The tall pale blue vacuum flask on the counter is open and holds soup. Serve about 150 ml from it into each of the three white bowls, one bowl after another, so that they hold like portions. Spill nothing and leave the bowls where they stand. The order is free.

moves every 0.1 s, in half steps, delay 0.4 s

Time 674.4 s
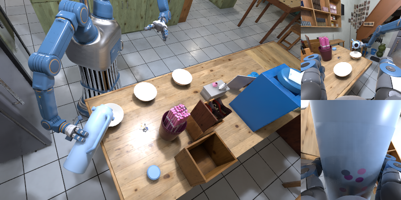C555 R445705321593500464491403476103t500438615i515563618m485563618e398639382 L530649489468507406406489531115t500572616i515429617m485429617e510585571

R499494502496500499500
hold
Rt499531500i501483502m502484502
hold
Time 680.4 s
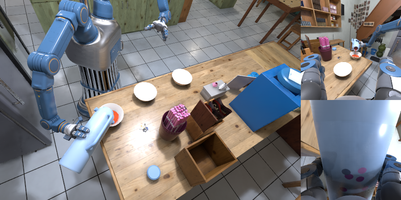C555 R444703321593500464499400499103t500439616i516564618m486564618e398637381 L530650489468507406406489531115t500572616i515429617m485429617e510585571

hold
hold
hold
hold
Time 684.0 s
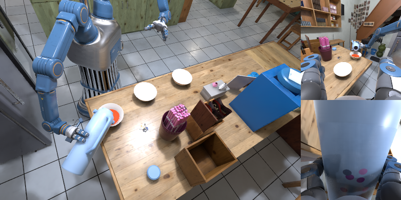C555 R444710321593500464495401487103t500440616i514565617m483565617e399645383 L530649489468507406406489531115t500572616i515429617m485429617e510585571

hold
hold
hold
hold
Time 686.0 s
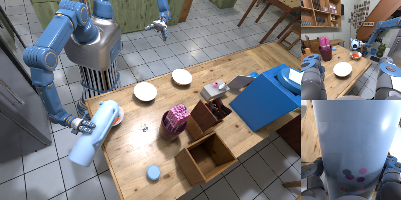C555 R454698329593500464495401487103t500440616i515565617m485566617e399627380 L530650489468507406406489531115t500572616i515429617m485429617e510585571

R561484561
R561490561
R561496561
R561502561496498499500
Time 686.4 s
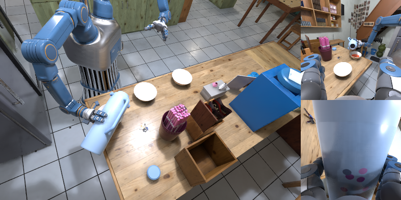C555 R467692342593500464495401487103t500440616i515565617m485566617e403618379 L530650489468507406406489531115t500572616i515429617m485429617e510585571

R559510560
R557516559
R552524553
R544528546
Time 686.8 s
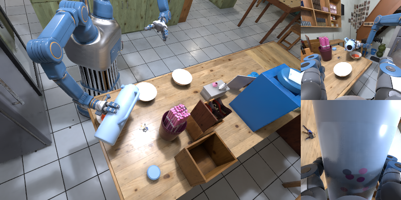C555 R480691355593500464495401487103t500440616i515565617m485566617e409616378 L530650489468507406406489531115t500572616i515429617m485429617e510585571

R534526536
R523522527
R514516516
R508508510
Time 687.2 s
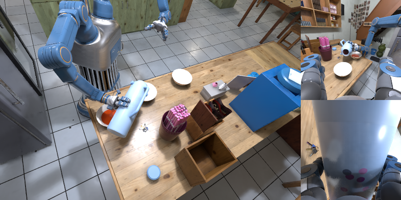C555 R493696367593500464495401488103t500440616i515565617m485566617e417623378 L530650489468507406406489531115t500572616i515429617m485429617e510585571

hold
hold
hold
hold
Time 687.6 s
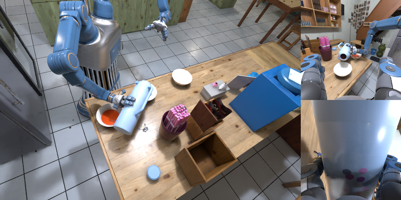C555 R499702372593500464495401488103t500440616i516565617m485566617e421631379 L530650489468507406406489531115t500572616i515429617m485429617e510585571

hold
hold
hold
hold
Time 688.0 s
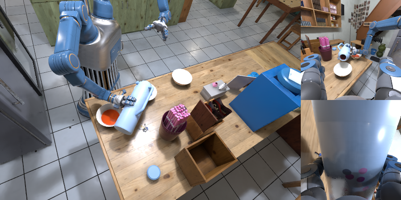C555 R500703373593500464495401488103t500440616i516565617m486566617e422631379 L530650489468507406406489531115t500572616i515429617m485429617e510585571

hold
hold
hold
hold
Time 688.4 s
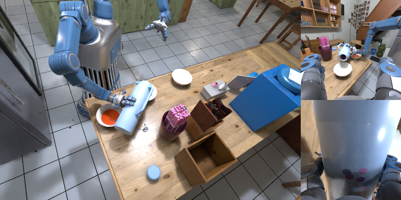C555 R500703373593500464495401488103t500440616i515565617m485566617e422631379 L530650489468507406406489531115t500572616i515429617m485429617e510585571

hold
hold
Ri499483503m502485503
hold
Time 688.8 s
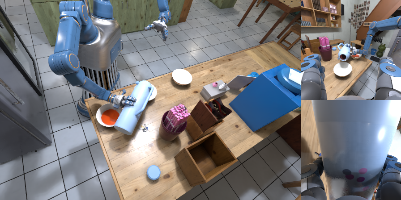C555 R500703373593500464495401488103t500440616i515565617m485566617e422631379 L530650489468507406406489531115t500572616i515429617m485429617e510585571

hold
hold
hold
hold
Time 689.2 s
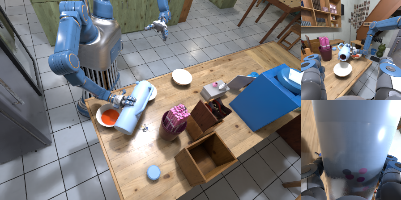C555 R500703373593500464495401488103t500440616i515565617m485566617e422631379 L530650489468507406406489531115t500572616i515429617m485429617e510585571

hold
hold
hold
R499496502497500501500
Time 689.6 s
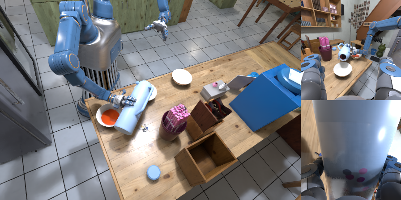C555 R500703373593500464495401488103t500440616i515565617m485566617e422631379 L530650489468507406406489531115t500572616i515429617m485429617e510585571

R499496502494500501500
R499494502493500500500
R499492502492500502500
R501486503492498502500
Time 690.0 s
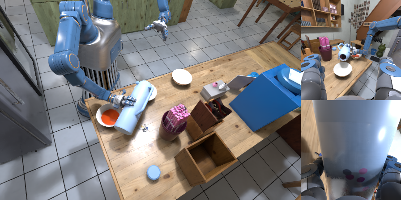C555 R500703373593500464495401488103t500440616i515565617m485566617e422631379 L530650489468507406406489531115t500572616i515429617m485429617e510585571

R502482501490498501500
R502480501490500501500
R499482502492500502500
R499482502492498502500
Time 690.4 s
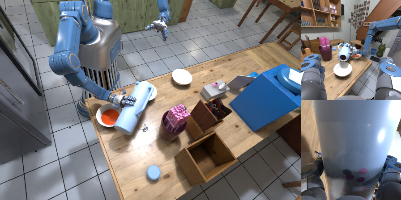C555 R500703373593500464497400491103t500440616i515565617m485566617e422631379 L530650489468507406406489531115t500572616i515429617m485429617e510585571

R499484502
R501486503496500499500
R501488503496500499500
R499488502496500499500
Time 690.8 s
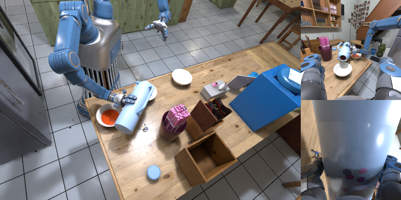C555 R500700373594500465499400497103t500440616i515565617m485566617e423629379 L530650489468507406406489531115t500572616i515429617m485429617e510585571

R499490502
R499490502498500499500
R499490502498500499500
R499492502498500499500
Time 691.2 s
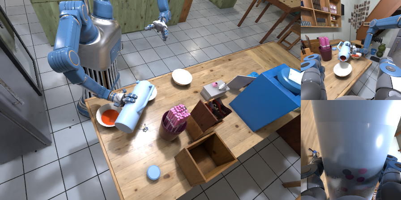C555 R500699373594500466500400500103t500440616i516565617m486566617e423627379 L530650489468507406406489531115t500572616i515429617m485429617e510585571

hold
R499492502
R499492502498500499500
R499492502
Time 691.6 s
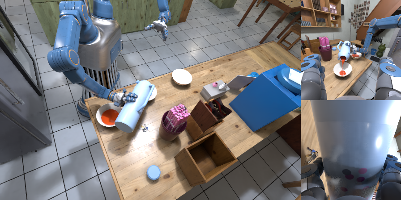C555 R500698373594500466501400502103t500440616i516565617m486566617e423626379 L530650489468507406406489531115t500572616i515429617m485429617e510585571

R499494502501500498500
hold
hold
hold
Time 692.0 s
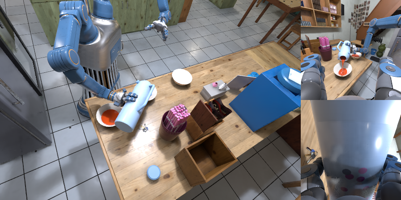C555 R500697373594500466501400503103t500440616i516565617m486566617e423625379 L530650489468507406406489531115t500572616i515429617m485429617e510585571

hold
Ri497484503m500485503
hold
hold
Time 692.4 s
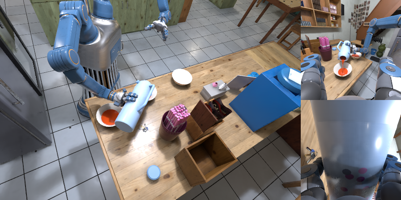C555 R500697373594500466501400503103t500440616i516565617m486566617e423625379 L530650489468507406406489531115t500572616i515429617m485429617e510585571

hold
hold
hold
hold
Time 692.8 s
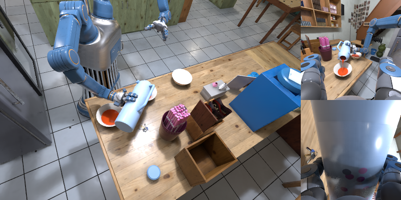C555 R500697373594500466501400503103t500440616i516565617m486566617e423625379 L530650489468507406406489531115t500572616i515429617m485429617e510585571

hold
hold
hold
hold
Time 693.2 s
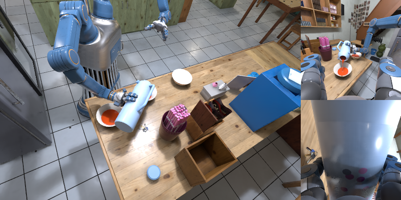C555 R500697373594500466501400503103t500440616i516565617m486566617e423625379 L530650489468507406406489531115t500572616i515429617m485429617e510585571

hold
hold
hold
hold
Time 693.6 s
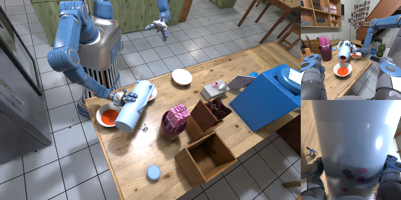C555 R500697373594500466501400503103t500440616i516565617m486566617e423625379 L530650489468507406406489531115t500572616i515429617m485429617e510585571

hold
hold
hold
Ri497484503m500485503
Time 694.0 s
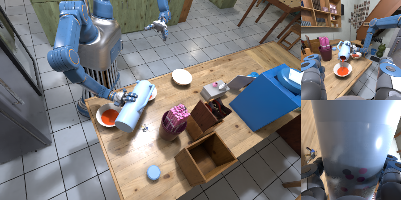C555 R500697373594500466501400503103t500440616i516565617m486566617e423625379 L530650489468507406406489531115t500572616i515429617m485429617e510585571

hold
hold
hold
hold
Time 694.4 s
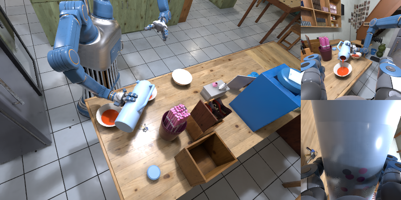C555 R500697373594500466501400503103t500440616i516565617m486566617e423625379 L530650489468507406406489531115t500572616i515429617m485429617e510585571

hold
hold
hold
hold
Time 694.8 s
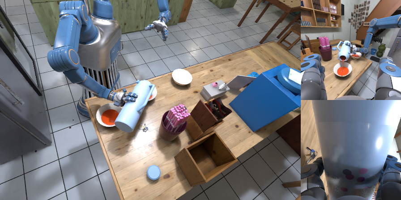C555 R500697373594500466501400503103t500440616i515566617m485566617e423625379 L530650489468507406406489531115t500572616i515429617m485429617e510585571

hold
hold
hold
hold
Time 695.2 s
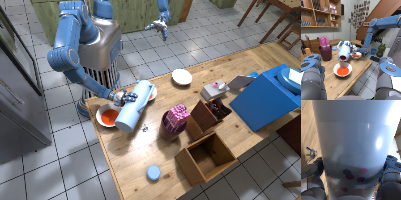C555 R500697373594500466501400503103t500440616i515566617m485566617e423625379 L530650489468507406406489531115t500572616i515429617m485429617e510585571

hold
hold
hold
hold
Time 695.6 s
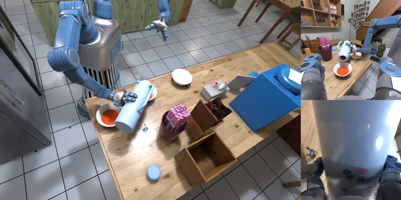C555 R500697373594500466501400503103t500440616i515566617m485566617e423625379 L530650489468507406406489531115t500572616i515429617m485429617e510585571

hold
hold
hold
hold
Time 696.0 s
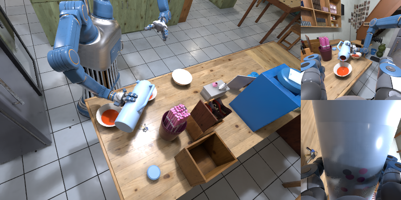C555 R500697373594500466501400503103t500440616i515566617m485566617e423625379 L530650489468507406406489531115t500572616i515429617m485429617e510585571

hold
hold
R497502501504500498500
R497510501508500495500
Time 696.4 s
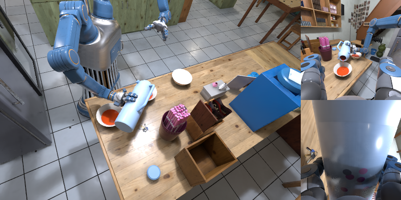C555 R500697373594500466501400503103t500440616i515566617m485566617e423625379 L530650489468507406406489531115t500572616i515429617m485429617e510585571

R497514501510500495500
R498510499510500495500
R498508499508500495500
R498508499508500495500
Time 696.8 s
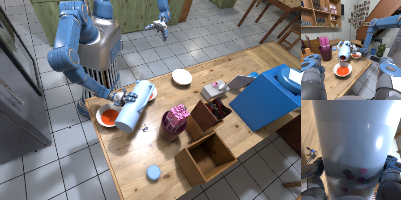C555 R500698373594500466501400502103t500440617i515566617m485566617e423626379 L530650489468507406406489531115t500572616i515429617m485429617e510585571

R497502501507500497500
R499496502504500498500
hold
hold
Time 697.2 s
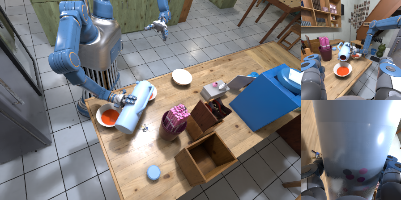C555 R500701373594500466498400494103t500440617i515566617m485566617e423630379 L530650489468507406406489531115t500572616i515429617m485429617e510585571

hold
hold
hold
hold
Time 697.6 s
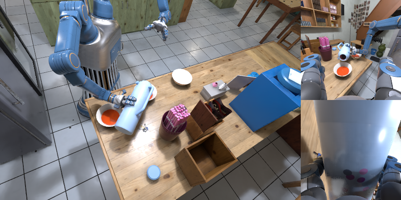C555 R500702373594500466496401490103t500440617i514566617m484566617e423630379 L530650489468507406406489531115t500572616i515429617m485429617e510585571

hold
hold
hold
hold
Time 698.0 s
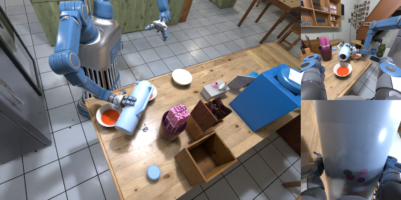C555 R500702373594500466496401490103t500440617i513566617m483566617e422630379 L530650489468507406406489531115t500572616i515429617m485429617e510585571

Rt500531499i500483503
hold
hold
hold
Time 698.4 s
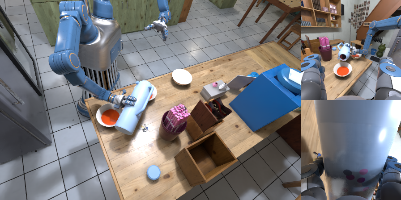C555 R500702373594500466496401490103t500440617i513566617m483566617e422630379 L530650489468507406406489531115t500572616i515429617m485429617e510585571

hold
hold
Ri501483503m504485503
hold
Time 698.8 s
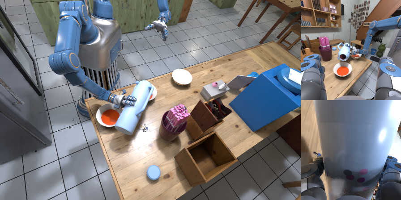C555 R500702373594500466496401490103t500440617i513566617m483566617e422630379 L530650489468507406406489531115t500572616i515429617m485429617e510585571

hold
R502490504
R505484508
R514474516498502499500e503492499
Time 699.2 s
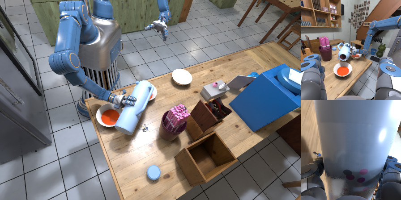C555 R500702373594500466496401490103t500440617i514566617m484566617e422630379 L530650489468507406406489531115t500572616i515429617m485429617e510585571

R522466521497504501500e507488500
R533458531497506501500
R542454542497506498500
R554458552498508499500
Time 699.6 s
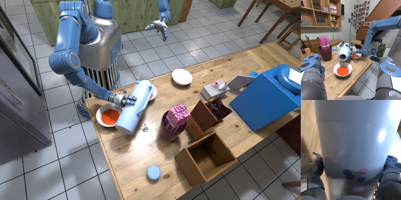C555 R501701373594500466496401490103t500440617i515566617m485566617e423630379 L530650489468507406406489531115t500572616i515429617m485429617e510585571

R561462556498508499500
R563468560498508499500
R564476563498510499500
R564482563498510499500
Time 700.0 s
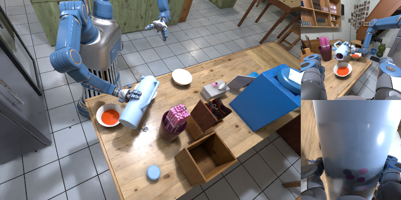C555 R508694380592500462496400491103t500440617i515566617m485566617e426626379 L530649489468507406406489531115t500572616i515429617m485429617e510585571

R564488563498510499500
R567494562498510499500
R567498562498510499500
R564502563498510499500e563544546
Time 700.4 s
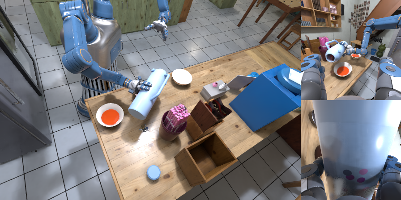C555 R522688392589500455496400492103t500440617i515566617m485566617e438628382 L530650489468507406406489531115t500572616i515429617m485429617e510585571

R564508563498508499500e560546551
R562516562498508499500
R560522558497508501500
R554530552497508501500
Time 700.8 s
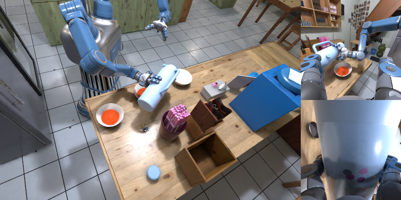C555 R537687406586500448495400492103t500440617i515566617m485566617e453636390 L530650489468507406406489531115t500572616i515429617m485429617e510585571

R546534547500506500500
R534532536500506500500
R524526525
R515516514498502499500
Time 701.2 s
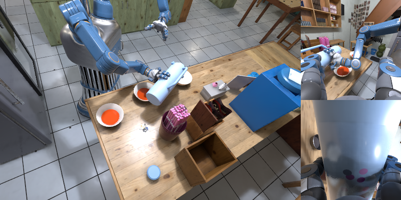C555 R552692419582499442495400493103t500440617i515566617m485566617e466646403 L530650489468507406406489531115t500572616i515429617m485429617e510585571

R506508509
R501500506
R499496502
hold
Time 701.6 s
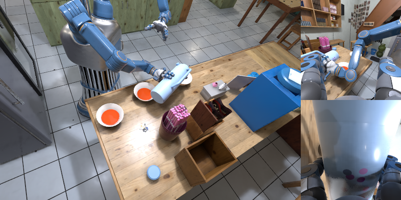C555 R560700427579500439495400493103t500440617i515566617m485566617e474654415 L530650489468507406406489531115t500572616i515429617m485429617e510585571

hold
hold
hold
hold
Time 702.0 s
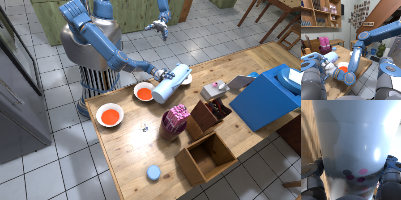C555 R561702428579500438494400493103t500440617i515566617m485566617e475656418 L530650489468507406406489531115t500572616i515429617m485429617e510585571

R498494499
hold
hold
hold
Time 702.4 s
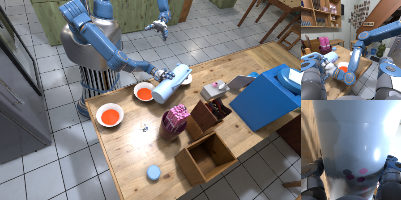C555 R561702428579500438494400493103t500440617i515566617m485566617e475656417 L530650489468507406406489531115t500572616i515429617m485429617e510585571

hold
hold
hold
hold
